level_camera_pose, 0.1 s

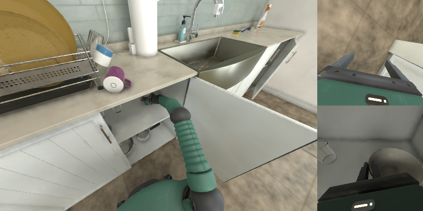R -147 652 743, -62 51 59, 63 -11 77, 13. L -456 875 -253, -28 93 23, -72 -36 59, 110. Base. Head -26 45. Camera 1197, 0 70 71, 100 0 0
R463663436438551559563489577013 L386719187472593523428464559110 B500500500 E500500

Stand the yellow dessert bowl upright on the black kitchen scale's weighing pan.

R463663436438551559563489577000
